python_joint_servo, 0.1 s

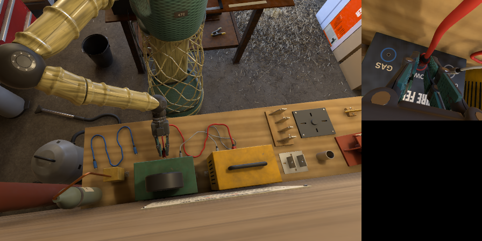R joints 104 36 32 125 9 71 -46, 704 -216 71, 81 -10 -57, 12 99 0, 20. Torso joints 788. Camera 890 -181 974, -33 9 -94, 25 97 0
arm.servo_j([1.817, 0.636, 0.562, 2.181, 0.152, 1.245, -0.807])
arm.gripper.move(0.020)
torso.move(0.788)

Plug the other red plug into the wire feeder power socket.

arm.servo_j([1.818, 0.635, 0.562, 2.178, 0.152, 1.244, -0.807])
arm.gripper.move(0.000)
